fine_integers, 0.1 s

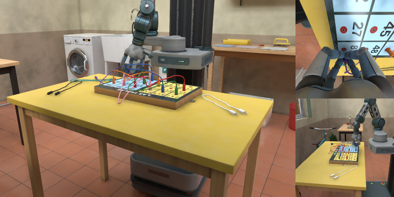R 298 -148 64, -3 -31 -95, 63 -75 22, 11, tips 0 -12 153, 9 0 152, 0 19 156, -16 0 156. Base. Camera 1447 556 349, -84 -44 -31, -46 89 -1
29840,-14838,6390,26878,9440,-1899,1129,0,-1152,15306,903,0,15197,0,1877,15604,-1644,0,15565,0,0,0

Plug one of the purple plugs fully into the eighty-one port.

29871,-14273,6550,27804,9903,-1276,0,0,-877,15151,328,0,14933,0,361,14870,-156,0,14775,-10,0,5
